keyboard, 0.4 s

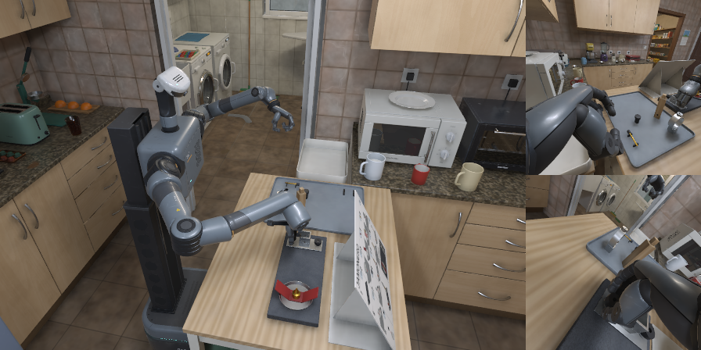R 105 951 976, 0 100 0, 12 0 99, 30, tips 17 23 124, 26 70 125, 6 70 125, -13 40 66. L 92 783 1501, -9 75 -65, -95 13 28, 12, tips 17 -26 108, 26 -66 109, 6 -44 74, -13 -40 66. Base. Camera 1005, 0 56 83, 100 0 0

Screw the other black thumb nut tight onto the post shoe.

R> d1 q26 x24 thumb 0 7 0 index -1 -7 0 middle 0 -7 0 L> x1
